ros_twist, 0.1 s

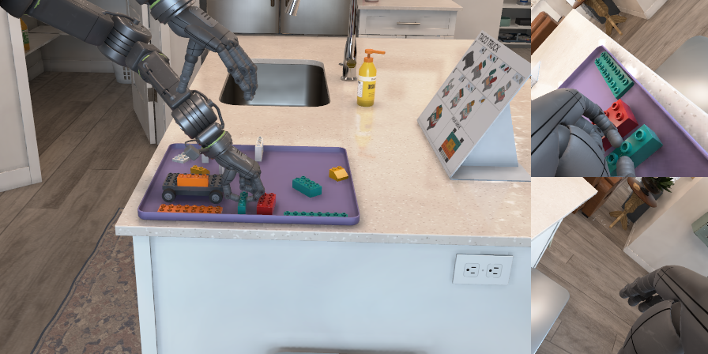R 576 -82 339, 0 0 -100, 100 0 0, 81, tips 13 -10 103, 18 89 104, 3 90 105, -11 90 102, -24 88 86. L 561 211 21, 1 0 -100, -100 -7 -1, 5, tips 15 -26 90, 15 -50 91, 6 -36 53, -8 -35 49, -18 -34 44. Base. Camera 779 -954 588, -14 91 -40, 99 15 1

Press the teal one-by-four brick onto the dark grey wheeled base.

right_twist: {linear: {x: 0.000, y: 0.000, z: 0.000}, angular: {x: 0.00, y: 0.00, z: 0.00}}
right_gripper: {position: 0.081}
right_thumb: {thumb_x: 0.000, thumb_y: 0.000, thumb_z: 0.000}
right_index: {index_x: 0.000, index_y: 0.000, index_z: 0.000}
right_middle: {middle_x: 0.000, middle_y: 0.000, middle_z: 0.000}
right_ring: {ring_x: 0.000, ring_y: 0.000, ring_z: 0.000}
right_little: {little_x: 0.000, little_y: 0.000, little_z: 0.000}
left_twist: {linear: {x: -0.028, y: 0.009, z: 0.097}, angular: {x: 0.00, y: -0.01, z: -0.61}}
left_gripper: {position: 0.000}
left_thumb: {thumb_x: 0.000, thumb_y: 0.000, thumb_z: 0.000}
left_index: {index_x: 0.000, index_y: 0.000, index_z: 0.000}
left_middle: {middle_x: 0.000, middle_y: 0.000, middle_z: 0.000}
left_ring: {ring_x: 0.000, ring_y: 0.000, ring_z: 0.000}
left_little: {little_x: 0.000, little_y: 0.000, little_z: 0.000}
cmd_vel: {linear: {x: 0.000, y: 0.000}, angular: {z: 0.00}}
